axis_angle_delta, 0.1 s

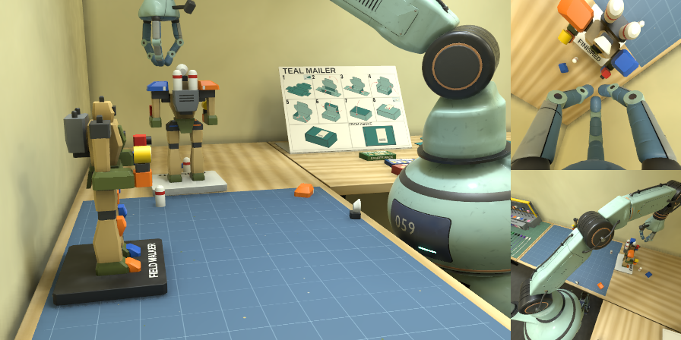R 359 -523 1076, -1 1 -100, 100 3 -1, 10, tips 0 -13 147, 11 6 147, -11 6 146. Base. Camera 719 646 1099, -45 -86 -23, -89 46 0

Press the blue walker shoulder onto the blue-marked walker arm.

position: -3.3 -4.2 -2.3; rotation: 0.00 0.00 -1.00 8.5; gripper: 1.0; thumb: 0.0 0.0 -0.1; index: 0.0 0.0 0.0; middle: 0.0 0.0 0.0
base: 0.0 0.0 0.0
